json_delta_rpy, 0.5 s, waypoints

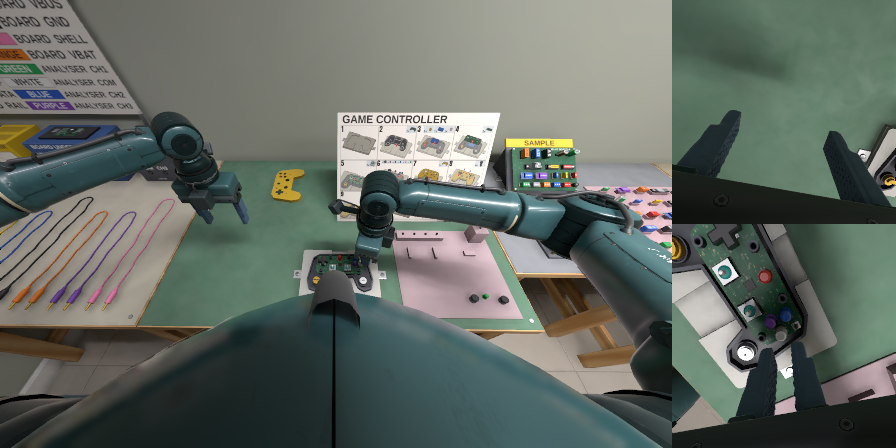R 379 -75 63, 0 0 -100, 96 -28 0, 15. L 447 257 129, 0 0 -100, -1 -100 0, 75. Base. Head 0 52. Camera 105 0 535, 62 0 -78, -1 -100 0

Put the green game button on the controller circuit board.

{"right": {"position": {"x": -43.2, "y": -171.7, "z": 9.5}, "rotation": {"roll": -0.4, "pitch": -0.3, "yaw": -34.9}, "grip": 0.16}, "left": {"position": {"x": -0.3, "y": -0.2, "z": 0.3}}}
